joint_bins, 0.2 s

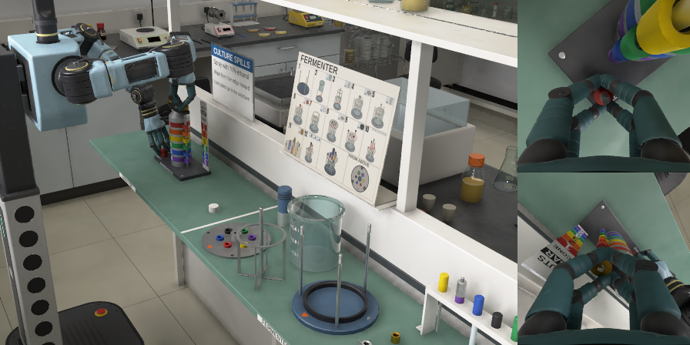R joints 98 11 -96 81 -81 87 109, 478 14 248, 0 0 -100, -77 64 0, 0, tips 20 0 128, 19 6 131, -19 10 133, -19 4 127. L joints 88 48 -125 106 -106 36 -64, 451 159 40, 18 -29 -94, -63 -77 11, 0, tips 20 1 129, 19 -7 131, -19 -1 129, -19 7 131. Torso joints 758. Base. Camera -371 -1920 925, 47 79 -41, 86 -51 0

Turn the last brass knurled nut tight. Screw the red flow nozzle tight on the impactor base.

129 127 127 127 129 128 159 0 128 128 129 128 128 128 128 128 128 128 128 128 128 128 128 128 128 128 128 0 128 128 128 128 128 128 128 128 128 128 128 128 128 128 128 128
